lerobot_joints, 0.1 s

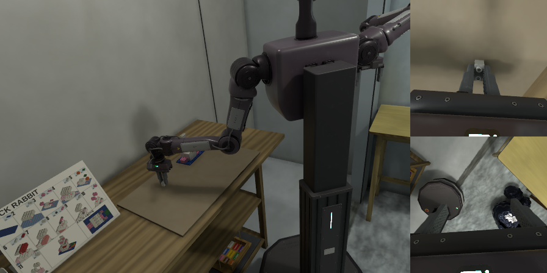R joints 0 113 -14 107 -70 18 108, 369 -490 299, 0 0 -100, 0 -100 0, 110. L joints 5 13 68 77 -7 -90 -89, 248 642 44, 0 1 -100, 47 88 1, 15. Torso joints 856. Base. Camera -957 487 864, 89 -6 -46, -15 -98 -15
{"right_j1.pos": -0.2, "right_j2.pos": 112.7, "right_j3.pos": -13.8, "right_j4.pos": 107.3, "right_j5.pos": -69.8, "right_j6.pos": 17.7, "right_j7.pos": 107.8, "right_grip.pos": 100, "left_j1.pos": 5.2, "left_j2.pos": 12.8, "left_j3.pos": 67.5, "left_j4.pos": 76.8, "left_j5.pos": -6.7, "left_j6.pos": -89.9, "left_j7.pos": -89.3, "left_grip.pos": 13, "t1.pos": 856.2, "forward.pos": 0.0, "left.pos": 0.0, "turn_left.pos": 0.0}

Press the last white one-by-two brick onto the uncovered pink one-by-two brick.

{"right_j1.pos": -0.4, "right_j2.pos": 112.7, "right_j3.pos": -13.7, "right_j4.pos": 107.2, "right_j5.pos": -69.8, "right_j6.pos": 17.7, "right_j7.pos": 107.8, "right_grip.pos": 100, "left_j1.pos": 6.1, "left_j2.pos": 11.5, "left_j3.pos": 65.5, "left_j4.pos": 81.5, "left_j5.pos": -6.8, "left_j6.pos": -94.5, "left_j7.pos": -88.2, "left_grip.pos": 6, "t1.pos": 856.1, "forward.pos": 0.0, "left.pos": 0.0, "turn_left.pos": 0.0}
